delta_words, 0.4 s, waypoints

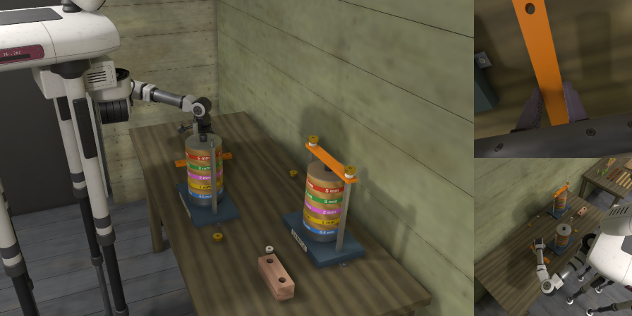R -138 859 1545, 0 100 0, -31 0 95, 30. Base. Camera 1673, 0 49 87, 100 0 0

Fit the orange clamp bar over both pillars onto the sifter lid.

R left 1 up 156 near 1 tipaway 0 close 30 B500500500
